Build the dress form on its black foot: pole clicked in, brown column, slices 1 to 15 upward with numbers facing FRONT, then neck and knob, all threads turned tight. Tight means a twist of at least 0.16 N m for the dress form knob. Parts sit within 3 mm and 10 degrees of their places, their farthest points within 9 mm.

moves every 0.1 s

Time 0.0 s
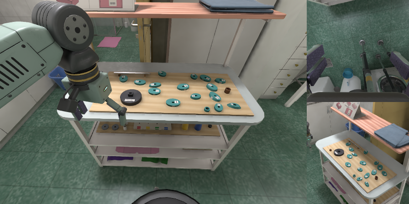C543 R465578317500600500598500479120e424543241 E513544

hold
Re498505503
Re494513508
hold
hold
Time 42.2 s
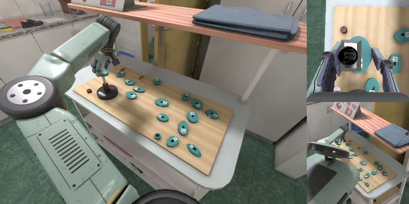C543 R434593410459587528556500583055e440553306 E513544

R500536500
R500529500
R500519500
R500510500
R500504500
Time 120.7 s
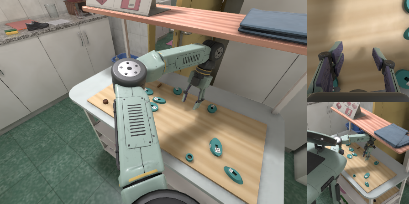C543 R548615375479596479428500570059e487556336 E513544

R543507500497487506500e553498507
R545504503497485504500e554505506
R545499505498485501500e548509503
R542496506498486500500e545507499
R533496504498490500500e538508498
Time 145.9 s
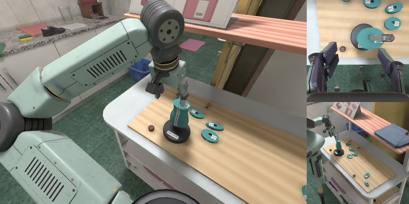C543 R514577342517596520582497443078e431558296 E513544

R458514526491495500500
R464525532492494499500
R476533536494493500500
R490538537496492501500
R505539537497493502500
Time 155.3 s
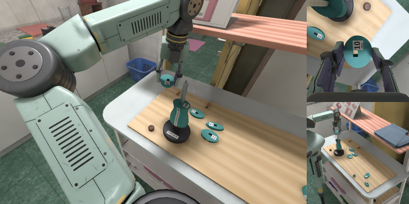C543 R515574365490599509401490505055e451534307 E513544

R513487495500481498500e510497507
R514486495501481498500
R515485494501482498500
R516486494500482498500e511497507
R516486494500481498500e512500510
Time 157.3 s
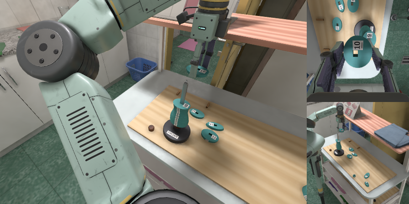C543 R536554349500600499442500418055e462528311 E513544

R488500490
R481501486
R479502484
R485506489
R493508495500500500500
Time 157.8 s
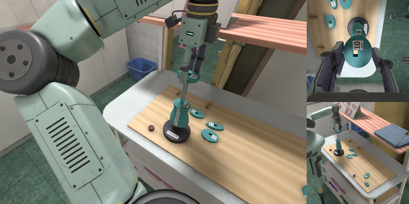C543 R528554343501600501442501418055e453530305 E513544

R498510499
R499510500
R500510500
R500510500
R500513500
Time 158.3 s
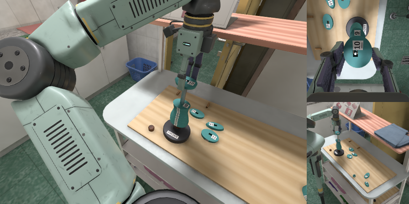C543 R527560342501600501442501418055e451533305 E513544

R500517500
R500527500e493514504
R500536500e491519505
R500536500
R500530500
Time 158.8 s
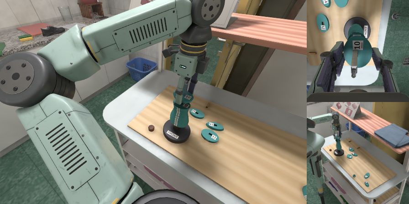C543 R527574342500600501442501418055e447540307 E513544

R500519500
R500511500
R500505500
hold
hold
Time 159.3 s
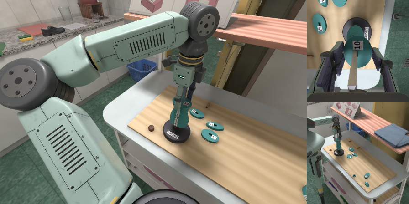C543 R527582342501600501442501418055e446542307 E513544

R500501500500500500515
hold
hold
hold
hold
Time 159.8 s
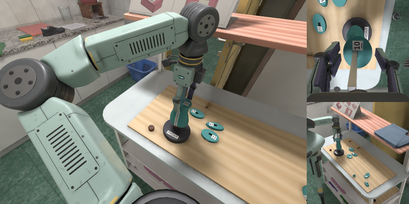C543 R527582342501600501442501418070e446542307 E513544

hold
R500496500
R500489500
R500485500500502500500
R501485499500507500500
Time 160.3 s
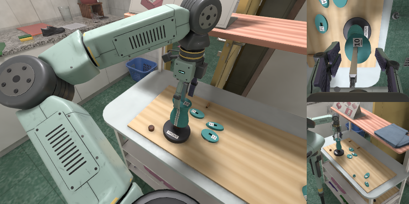C543 R527577342501600501440501420070e447541307 E513544

R502485497500512500500
R504485495500516499500
R505487494500518499500
R505488492499519499500
R506490492499519498500
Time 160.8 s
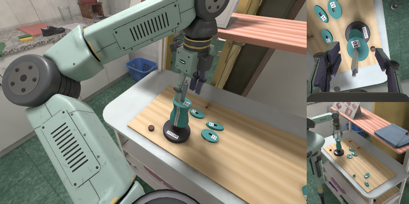C543 R529570339503600500418502443070e449541309 E513544

R506492491498519498500e505510511
R506494491498519498519e505504507
R507494491498519498500e503494499
R507495491498519498500e504495501
R507496492497519499500e506503507
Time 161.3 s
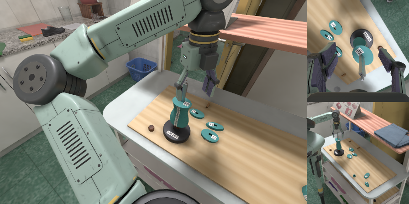C543 R533566334506600495403504476087e451542312 E513544

R507498493497519499500
R506498493497519499500e505499504
R506498492497519499500e504494501
R506499492497518499500e506499505
R507501493497519499500e509505510
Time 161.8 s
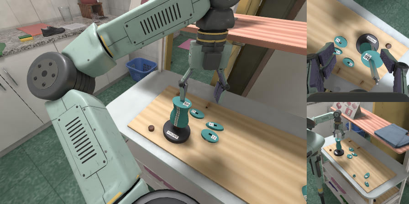C543 R536566330504599487401506511089e454543315 E513544

R507501494497519499500e508499505
R506501494497518500500e508494502
R506501494497518501500e510498506
R506502495497519501500
R506503496497519500500e512505511
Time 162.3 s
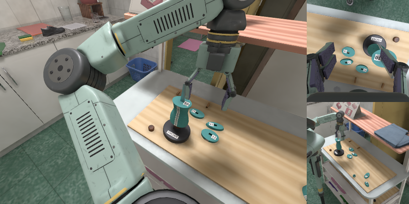C543 R540566327498598481411507545089e460542319 E513544

R506504496497519501500e510495504
R506504496497519501500e511493503
R505504496497518501500
R505504497497518502500e513499507
R506505497498519502500e513493504
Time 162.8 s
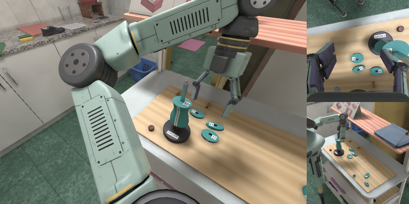C543 R543569325488597478432508573089e466541322 E513544

R506505497498519502500e511490501
R505506497498519502500e511490500
R505506498498518502500e511491500
R505506499499518502500e512491500
R505506499499519502500e512491500
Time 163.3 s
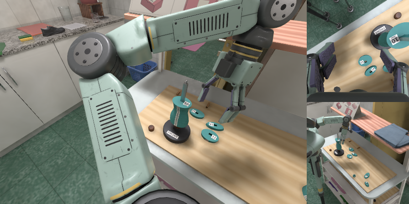C543 R546572324477595481461509592089e473536323 E513544

R505507498499519503500e513492501
R505508499499519503500e513493501
R505508500499519503500e512494501
R505508500500519503500e511495501
R505508500500518502500e511497502
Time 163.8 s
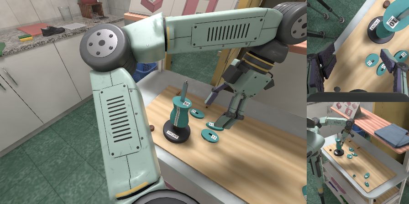C543 R549576324466594490496509600089e480533324 E513544

R505509501500518502500e510498502
R505509501501519502500e510499503
R504509501501519503500e509500503
R504510501501519503500e509502504
R504511502501519502500e508504504
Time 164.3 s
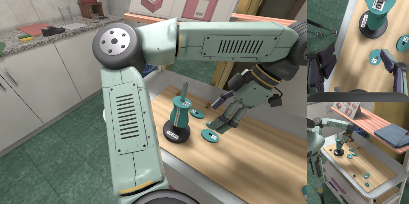C543 R551582324460592504531509595089e485533325 E513544

R505511502501519502500
R505511502502519502500
R504511502502518502500
R504511502502519502500
R504511503502519501500
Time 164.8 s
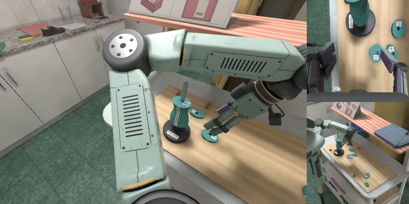C543 R553587325461590520559508580089e488536328 E513544

R505512504502519501500
R504512504502518501500
R504513504502518501500
R504513504503519500500
R505513504503519500500
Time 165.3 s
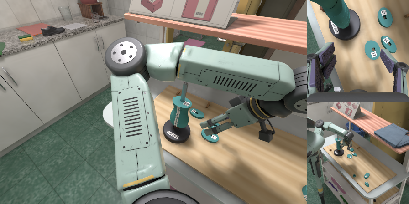C543 R555594327469588537584506555089e487541331 E513544

R505513505502519500500
R504514505502519500500
R504514505502519499500
R505514505502519499500
R505514506502519499500
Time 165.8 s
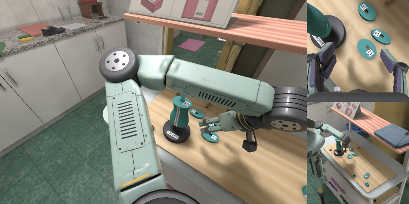C543 R558602331487586549598504518089e482547332 E513544

R504515506502519499500
R504514506501519499500
R505513506501519499500
R505513506500519499500
R504514505500519498500
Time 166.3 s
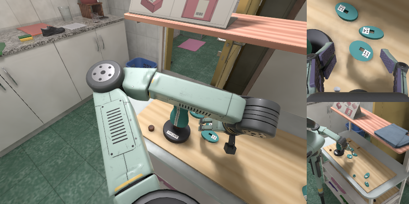C543 R561610334507585552598503482089e472555331 E513544

R504513505499519498500
R504512505499519499500
R504510506498519500500
R504509504497519500500
R503507503497517500500e484519493
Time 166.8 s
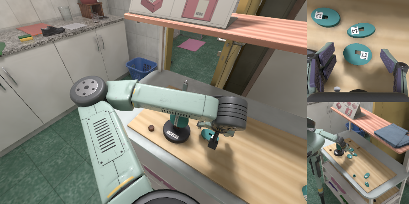C543 R563616336525587543586500449089e460565327 E513544

R501505502498514501500
R500503501498510501500
R500501501498506501500
hold
R500500500
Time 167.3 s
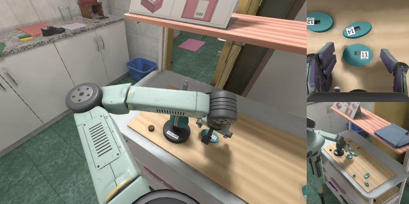C543 R563617337529588537579500438089e456569325 E513544

hold
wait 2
R500506500
R499512500
R499516501
R500516501500500500493
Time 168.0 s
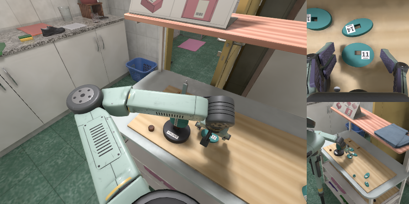C543 R563621337529588537579500438089e455571325 E513544

R500512500
R500507499
R500503500
hold
hold
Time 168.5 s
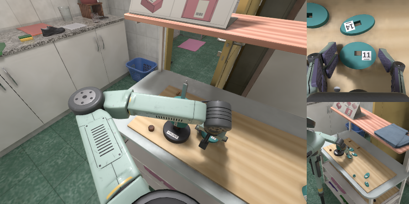C543 R563625337529588537579500438082e455573325 E513544

R500500500500500500488
hold
hold
hold
hold
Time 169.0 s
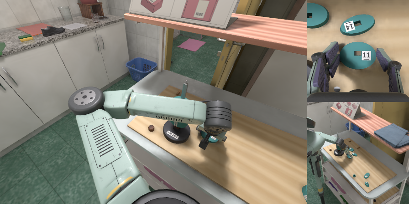C543 R563625337529588537579500438074e455573325 E513544

hold
R500500500500500500494
hold
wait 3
R500493500
R500484499
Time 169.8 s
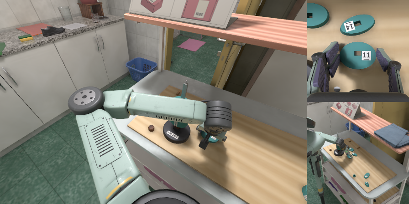C543 R563624337529588537579500438074e455573325 E513544

R502470498500501500500
R505460497500502500500
R509453494500502501500e512476504
R512452491500502501500
R516452490
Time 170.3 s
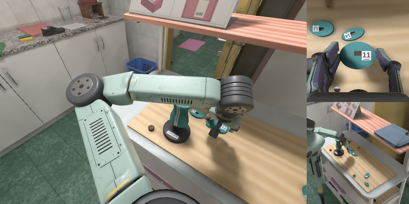C543 R566602334529589536577501436074e460561326 E513544

R518453490501500500500
R520453488501499500500
R520454488501498500500
R520454486501497500500
R520455485501496499500e530471499
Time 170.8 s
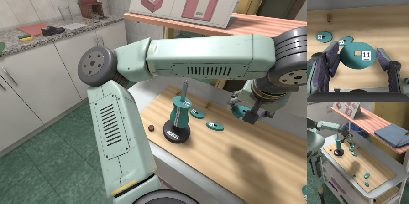C543 R577577328528588538578502438074e474543327 E513544

R517459484501497499500e531485504
R511468486500498500500e526492504
R506478489500498500500e516491500
R502487493
R501495497
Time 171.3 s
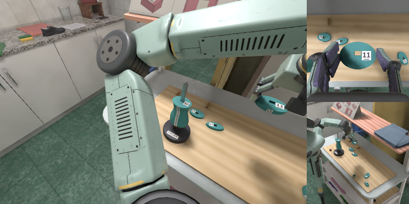C543 R582561321527588540581502442074e486536327 E513544

R500499499499500500500
hold
hold
B500501500
B502504500
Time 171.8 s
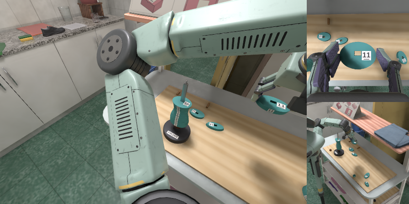C543 R582560321527588539581501442074e486536327 E513544

B505511500
B508518500
B511525500
B514531500
B516535500
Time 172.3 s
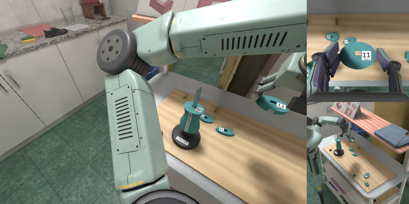C543 R582561321527588539581501442074e486536328 E513544

B517537501
B517538501
B517539500
B516538500
B515534500
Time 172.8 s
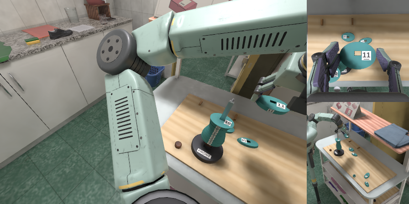C543 R582561321527588539581501442074e488536326 E513544

B513529500
B511523500
B508517500
B505510500
hold
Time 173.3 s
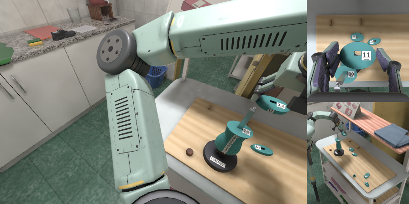C543 R582560321527588539581501442074e486536327 E513544

hold
R501500500
hold
hold
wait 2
E487499
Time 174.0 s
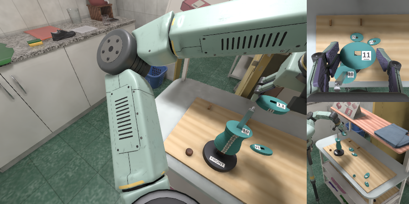C543 R582561321527588539581501442074e486536327 E513544

E462498
E427495
E396493
E374492
E365492
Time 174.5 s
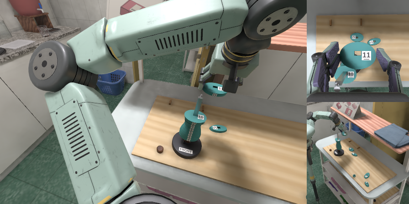C541 R542561345510588547597501478074e451536313 E490542

E370492
E388493
E419495
E454497
hold
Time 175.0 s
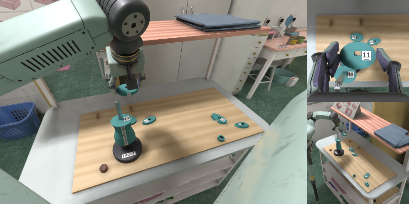C539 R478562349484588545595501532074e417537274 E459540

hold
hold
hold
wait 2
R503496497
R506491493
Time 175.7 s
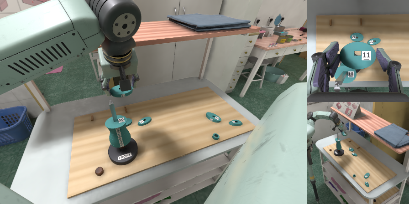C539 R476561347483588544594501534074e416536272 E457540

R506484485
R504481478499500500500
R501484476499499499500
R498490479
R497496487
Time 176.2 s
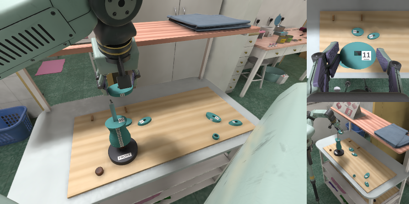C539 R477553337483588544594501535074e416534267 E457540

R498499494
hold
R499500500
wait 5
R501500500
hold
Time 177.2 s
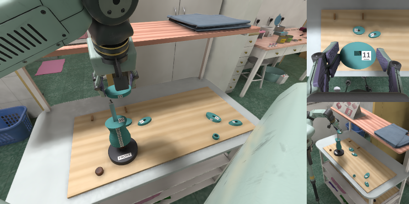C539 R477553336483588544594501535074e415534266 E457540

hold
hold
R494500495500500499500
R489501489500499499500
R487504486
